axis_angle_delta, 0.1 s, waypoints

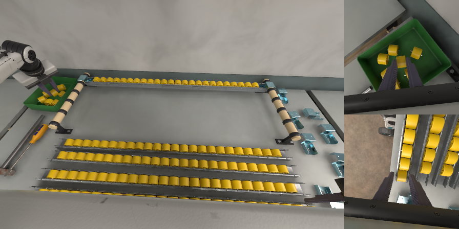R 162 -417 41, 0 0 -100, 100 0 0, 42. L 598 623 48, 21 36 -91, 86 -51 0, 24. Base. Head 3 54. Camera 143 4 525, 58 3 -81, 5 -100 0

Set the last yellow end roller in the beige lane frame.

right position: 0.0 0.0 -0.1; rotation: 1.00 0.08 0.00 0.4; gripper: 0.2
left position: 0.1 0.2 -0.5; rotation: -0.53 -0.38 0.76 0.5; gripper: 0.0
base: 0.0 0.0 0.0
head: 1.0 -0.2
